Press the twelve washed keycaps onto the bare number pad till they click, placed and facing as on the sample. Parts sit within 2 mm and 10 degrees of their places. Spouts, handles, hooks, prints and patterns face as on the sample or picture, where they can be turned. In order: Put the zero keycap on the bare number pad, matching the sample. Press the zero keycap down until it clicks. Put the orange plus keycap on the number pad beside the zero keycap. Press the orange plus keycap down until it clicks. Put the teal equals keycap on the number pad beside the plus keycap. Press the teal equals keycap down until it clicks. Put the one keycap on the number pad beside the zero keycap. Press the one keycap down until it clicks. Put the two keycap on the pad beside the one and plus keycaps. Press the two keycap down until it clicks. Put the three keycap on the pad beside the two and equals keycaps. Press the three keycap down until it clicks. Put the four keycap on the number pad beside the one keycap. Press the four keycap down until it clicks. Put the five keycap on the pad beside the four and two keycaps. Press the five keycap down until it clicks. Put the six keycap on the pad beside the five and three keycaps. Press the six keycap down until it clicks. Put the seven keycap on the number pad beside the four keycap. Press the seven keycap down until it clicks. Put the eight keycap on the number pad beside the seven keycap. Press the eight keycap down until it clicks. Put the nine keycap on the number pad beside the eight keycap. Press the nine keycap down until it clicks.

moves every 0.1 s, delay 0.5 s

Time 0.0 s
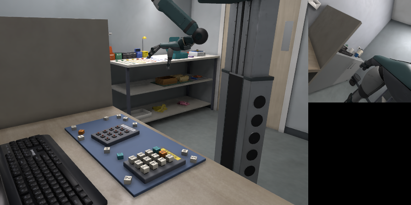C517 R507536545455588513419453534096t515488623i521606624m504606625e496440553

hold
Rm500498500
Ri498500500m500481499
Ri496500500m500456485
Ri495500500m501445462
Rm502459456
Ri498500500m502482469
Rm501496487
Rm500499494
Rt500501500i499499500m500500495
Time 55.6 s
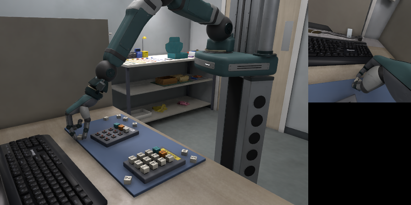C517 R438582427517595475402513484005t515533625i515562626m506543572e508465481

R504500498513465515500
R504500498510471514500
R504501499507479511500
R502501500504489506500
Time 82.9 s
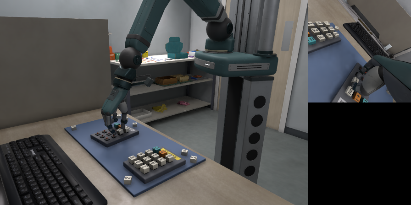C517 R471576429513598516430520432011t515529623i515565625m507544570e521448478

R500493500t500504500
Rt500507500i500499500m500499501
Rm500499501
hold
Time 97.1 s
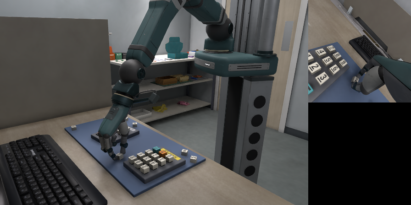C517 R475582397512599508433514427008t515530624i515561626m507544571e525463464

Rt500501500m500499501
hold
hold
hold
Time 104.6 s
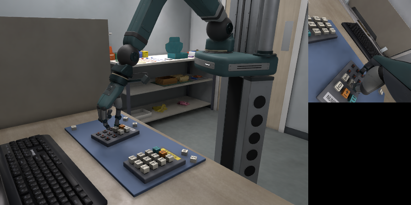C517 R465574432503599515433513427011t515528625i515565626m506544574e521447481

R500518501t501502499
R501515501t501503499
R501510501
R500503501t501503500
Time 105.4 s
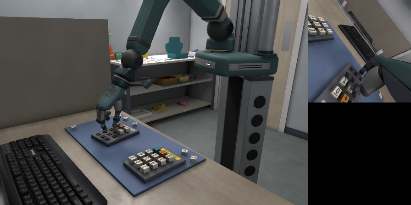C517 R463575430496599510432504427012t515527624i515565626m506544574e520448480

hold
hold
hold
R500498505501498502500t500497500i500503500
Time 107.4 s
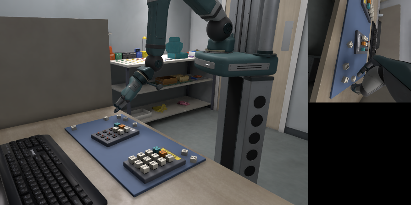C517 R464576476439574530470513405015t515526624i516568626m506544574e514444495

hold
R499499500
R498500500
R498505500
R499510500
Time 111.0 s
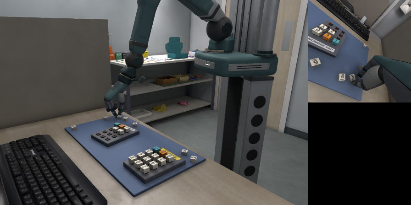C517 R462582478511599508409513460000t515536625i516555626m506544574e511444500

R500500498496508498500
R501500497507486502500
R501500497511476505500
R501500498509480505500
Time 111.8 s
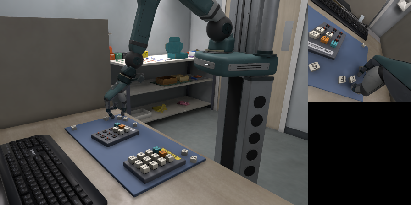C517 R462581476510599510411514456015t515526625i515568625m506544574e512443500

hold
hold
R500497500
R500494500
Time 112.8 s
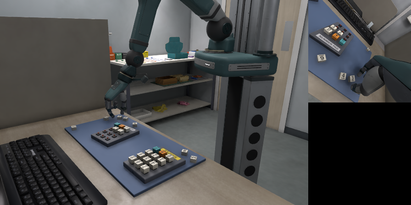C517 R463579476506599516416514447015t515526625i515568625m506544574e513442500

R506500495510476511500
R507501494511473513500
R506501495511475512500
R506502496509480510500
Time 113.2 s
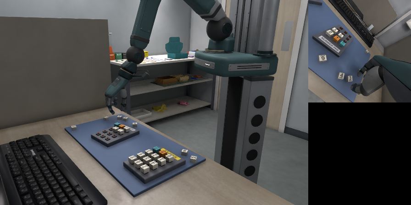C517 R463576476501598520421513440015t515526625i515568625m506544574e515440500

R504503497506486507500
R502504498504492504500
R501507499502496502500
R500511500
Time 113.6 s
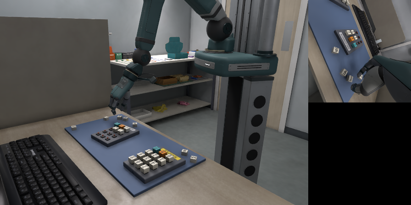C517 R464576475478593529442511420015t515526625i515568625m506544574e516440498

R500511500
R500508500
hold
hold
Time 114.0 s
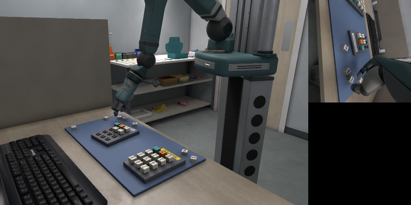C517 R465577474464588532456514411015t515526625i515568625m506544574e516441495

R500500500
hold
hold
hold
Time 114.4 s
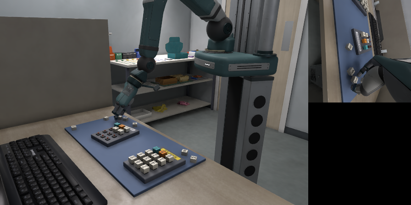C517 R465581474464588532456514411015t515526625i515568625m506544574e514444494

Rt500506500i500495500
hold
R499500500t500506500i500495500
R499501500499501499500t500505500i501495500
R499500500497507495500t500505500i501495500
R498499500494514490500t500502499i500497499
R496499501490524486500m500500498
R495500502487531484500t501502499m500500497
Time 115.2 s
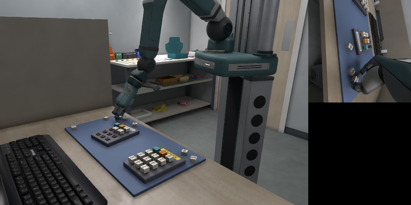C517 R465582474464588532456514411008t515531625i515564625m506544574e514444494

R495499503485535485500t501503499
R496499503485535487500
R497500503487529491500
R498500503491521495500
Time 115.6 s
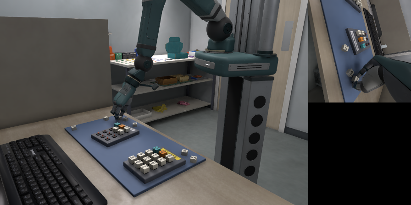C517 R465582474477592531445514418006t515532625i515562626m506544574e514444495

R499500502495511498500
hold
hold
Rt500502500m500500499
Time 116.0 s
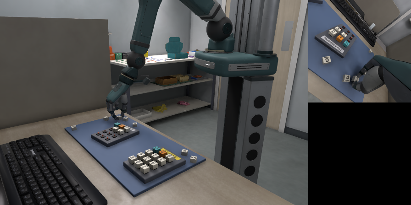C517 R464582474510599511413514454005t515533624i515562625m506544571e513444498

R500500500501499500500t500501500i500499500
Rt500499500i500501500m500500501
R500500500500500500500t500497500i500503500m500500501
R501500499501497501500t500495500i500505500
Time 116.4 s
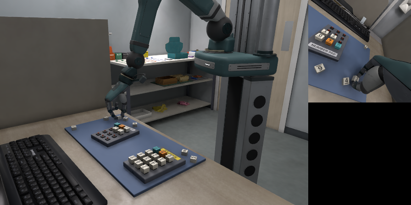C517 R464581474513599505409514462005t515533624i515562625m506544571e512444499

R501500497503493501500
R501499497504491502500t500497500m500500501
R501500498504491502500
R501500500t500499500m500500502
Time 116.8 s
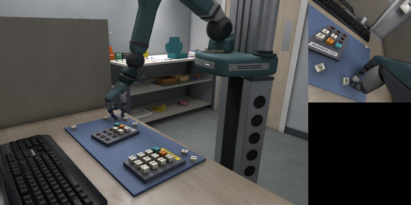C517 R464581474513599506409514461007t515531625i515563625m506544572e512443499

hold
R500500500500500500500
hold
hold
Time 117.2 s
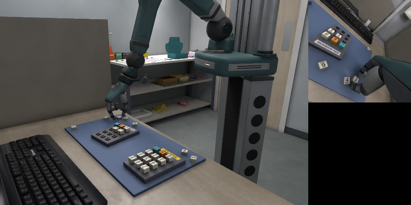C517 R464581473509599512414514452014t515527625i515567625m506544573e513443498

R500500499500499500500t500506500i500495500
R499500497501498501500
R499501498500499500500i500495500
R500500499t500505500i500494500
Rt500505500i501494500
R500499500t500502499i500497499
R500497500t501505498i501495498m500499498
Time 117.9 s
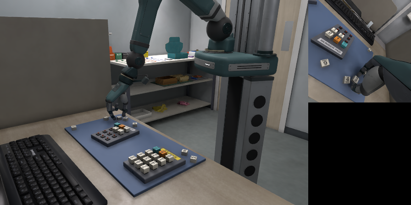C517 R464581473509599513415514450013t515528625i515566626m506544574e513443497

R500495500m500500497
R500491501t500508498i501493498
R500488500m500500497
R500482495500499500500
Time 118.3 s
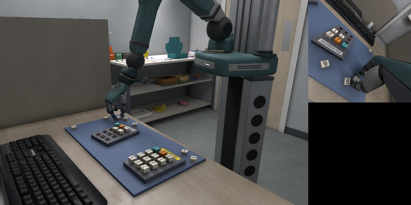C517 R464581473508599513415514449005t515533625i516561626m506544574e513444497

R500479488500497499500m500500497
R498482476501494499500
R497489465502491498500m500500497
R497496452503488497500
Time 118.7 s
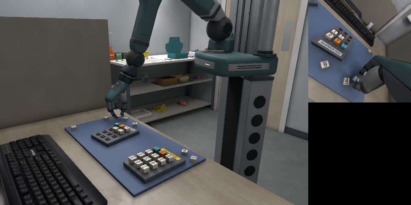C517 R464579473509599513415514449005t515533624i516561626m506544571e514442498

R497499444503487497500
R498501447503488498500
R499503456502491498500
R499507470501494499500
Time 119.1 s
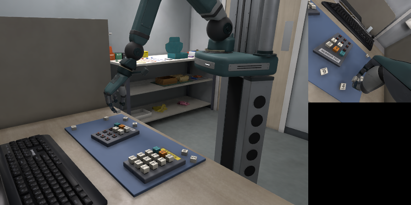C517 R464571466509599515418515444004t515533624i515561626m507544568e519438495

R500509482501496500500
R501506491500498500500
hold
Rt502506498
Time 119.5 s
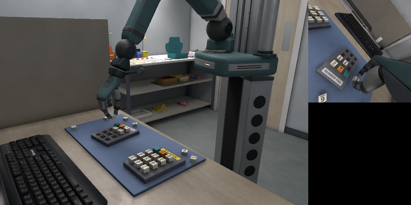C517 R462571445509597521430522432004t515533624i515561626m507544567e519444486

hold
hold
hold
hold
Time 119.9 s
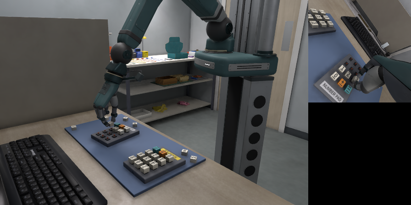C517 R462574438509597523434523429004t515533624i515561626m507544567e518447483

R500502502499501501500
R501504503
R500506502499501501500
R500507501
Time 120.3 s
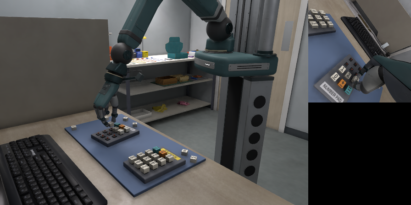C517 R462574438509597523433523429004t516533624i515561626m507544567e518447483

R500506501
R500504500
Rt499506499
hold
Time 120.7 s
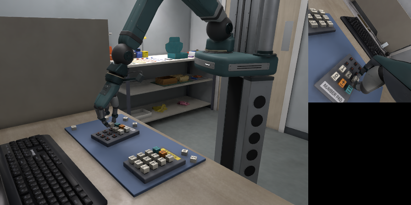C517 R462575439508597522433521429004t516533624i515561626m507544567e518448483

hold
R500500500
hold
hold
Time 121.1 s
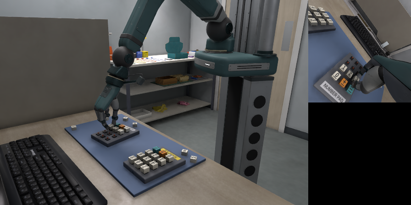C517 R462576439508597521432521429004t516534624i515561626m507544567e517449482

hold
hold
R500500500
hold
hold
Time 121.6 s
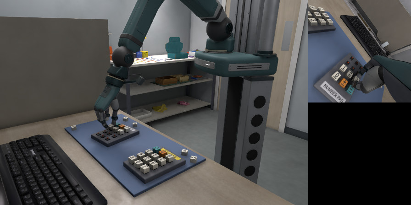C517 R462576439508597521432521430004t515534624i515561626m507544567e517449482

Rt500504499i501495499
Rt500501500i500498500
Rt500499500i500501500
Rt500496500i500503500
Rt500495500i500504499
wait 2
Rt500495501
hold
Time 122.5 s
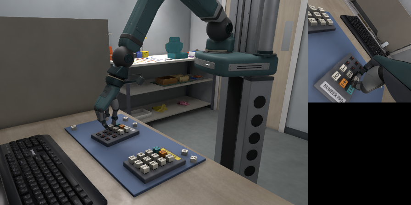C517 R462576439508597521432521430004t516534624i515562626m507544567e518449482

R501499501t500494501
R501497501t500493501
R501494501
R501492501t500493501
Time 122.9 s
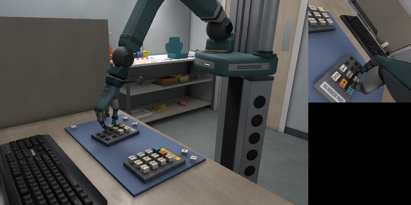C517 R462576438508597521432521429008t516532624i515566625m507544566e517449482

R500494501t500499500m500500502
Rt500502500m500499504
Ri500499500m500498504
Rm500499504
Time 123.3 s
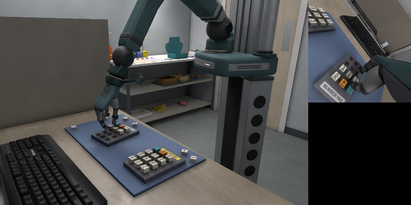C517 R462575439508597521432521429012t516528624i515566625m507544566e518448483

R499500499499500501500
R497499497497500504500m500500502
R494499494494500508500m500501502
R492500493493500510500
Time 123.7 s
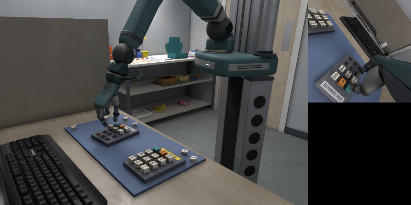C517 R462574439508597521432521429012t516527624i515566625m507543570e519447483

R493502494493500509500
R496506497m499501501
R499509499499500502500
R500512501
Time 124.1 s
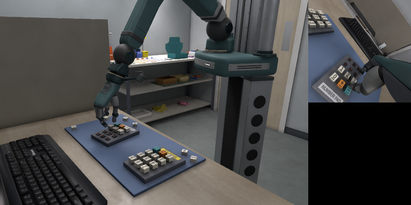C517 R461573437502599517431514429011t516528625i515565625m507542573e519446483

R500516501t499502500
R500518501
R500517501
R500512501t500503500
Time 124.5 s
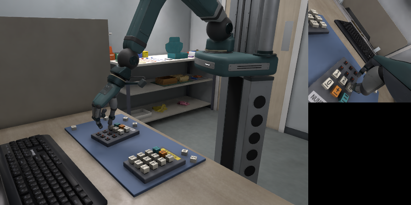C517 R458575435494599511431504428012t516527625i515565625m506543574e518448483

R501506501
R501499501t499503500
R500494500t499503500
R500494500t499501500
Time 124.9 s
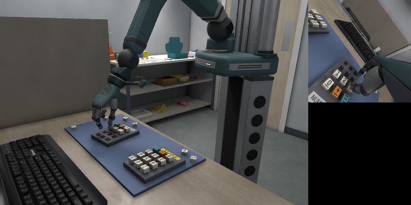C517 R458575435495599511431504428013t515527624i515565625m506544574e518448482

R501496500t500499500
hold
hold
R500500500
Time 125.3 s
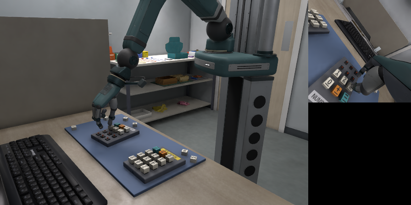C517 R458574436495599511431505428010t515529624i515565625m506544574e518448483

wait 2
R502497505501499501500t501498500i500502500
R505495511502497502500
R509495523505494503500t500498500
R514497534507492505500
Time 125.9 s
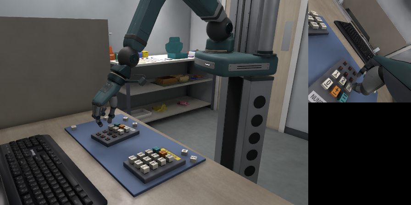C517 R458573436494599511431504428010t515529624i515565625m506544574e519446483

R518499546509489506500
R522501553511487507500
R520503550511488506500
R516505541509491505500
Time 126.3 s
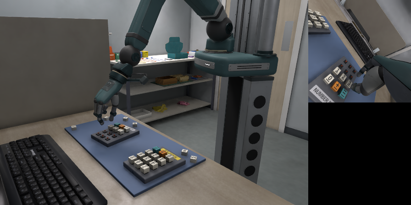C517 R460571440491599514434504425013t515527624i516567625m506544574e520443485

R510513529506494503500
R506520519504497501500
R502520509502499500500
R500515503
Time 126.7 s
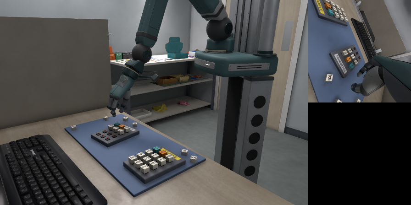C517 R468571461478594525447510416014t515527624i516567625m506544574e522437492

R500511501
R500508500
R500504500
hold
